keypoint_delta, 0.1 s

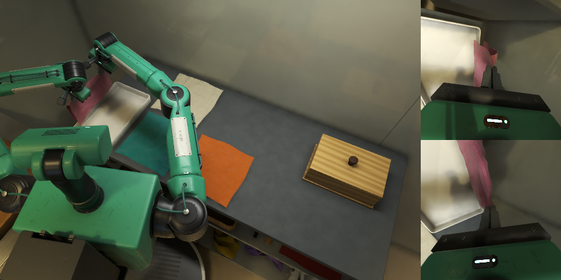R -478 961 984, -40 89 22, -78 -46 43, 2. L -561 965 835, -39 89 22, -79 -45 43, 2. Base. Camera 1132, -1 84 55, 100 1 0

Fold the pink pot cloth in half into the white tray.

R500500500504502498497498502 L500500500496498502503502498 B500500500
